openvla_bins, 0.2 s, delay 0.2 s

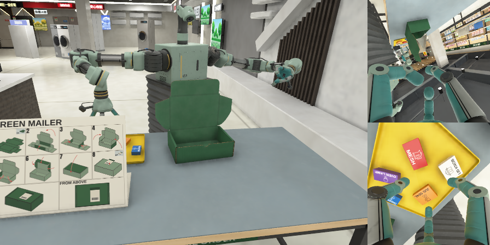R -369 26 1092, -2 92 38, -20 -38 90, 87, tips 0 -52 146, 44 26 146, -44 25 147. L 519 -232 1295, -68 48 -56, 73 41 -54, 9, tips 0 0 147, 16 -10 108, -17 -9 108. Base. Camera 553, 2 -92 -39

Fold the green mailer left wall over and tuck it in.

169 130 113 128 79 107 157 128 128 128 128 128 128 128 128 128 128 128 128 128 128 128 17 128 128 128 128 128 128 128 128 128 128 128 128
